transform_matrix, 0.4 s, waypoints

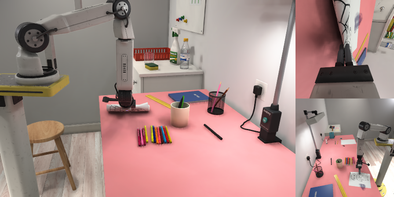R 360 341 33, -6 77 -63, -5 63 78, 2. Camera 529 -781 502, -6 94 -35, 100 7 1
matrix: -0.997 -0.047 -0.064 0.360 -0.080 0.629 0.773 0.341 0.004 0.776 -0.631 0.033; gripper: 0.002

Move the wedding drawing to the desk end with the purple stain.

matrix: -0.997 -0.048 -0.063 0.360 -0.079 0.632 0.771 0.341 0.003 0.773 -0.634 0.027; gripper: 0.005
